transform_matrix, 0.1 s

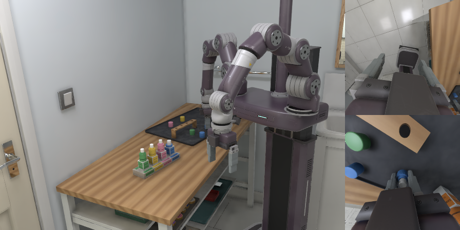R -33 -500 27, 0 0 -100, -58 -81 0, 31. L 482 171 212, 0 0 -100, 0 -100 0, 94. Base. Camera 1182 909 742, -53 -78 -32, -82 58 -5
right matrix: 0.812 -0.584 -0.001 -0.033 -0.584 -0.812 -0.004 -0.500 0.001 0.004 -1.000 0.027; gripper: 0.031
left matrix: 1.000 0.000 -0.002 0.482 0.000 -1.000 0.003 0.171 -0.002 -0.003 -1.000 0.212; gripper: 0.094
base: 0.000 0.000 0.000

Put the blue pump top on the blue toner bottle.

right matrix: 0.868 -0.496 -0.001 -0.021 -0.496 -0.868 -0.003 -0.494 0.001 0.003 -1.000 0.048; gripper: 0.021
left matrix: 1.000 0.000 -0.002 0.482 0.000 -1.000 0.002 0.171 -0.002 -0.002 -1.000 0.212
